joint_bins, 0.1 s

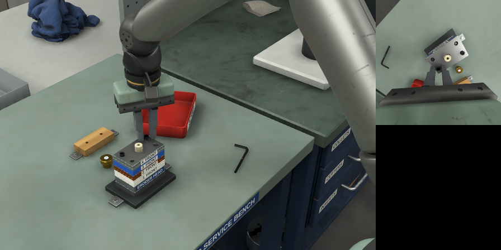R joints 6 35 5 95 -3 51 31, 588 -26 110, 0 0 -100, 51 86 0, 16. Torso joints 572. Camera -35 583 741, 53 -63 -58, -77 -64 0

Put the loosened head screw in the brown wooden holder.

121 128 119 128 135 128 168 36 127
